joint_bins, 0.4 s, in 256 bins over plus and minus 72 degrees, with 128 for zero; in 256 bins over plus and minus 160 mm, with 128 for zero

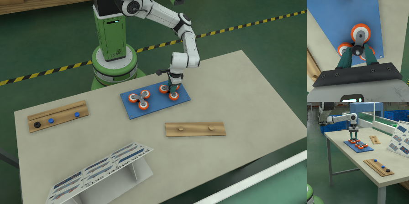R joints -94 59 96 120 -60 -100 -106, 626 152 61, 0 0 -100, -99 15 0, 40. Torso joints 461. Base. Camera 1209 -295 1041, -45 27 -85, 39 92 8

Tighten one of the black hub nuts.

128 128 128 128 128 128 128 0 128 128 128 128
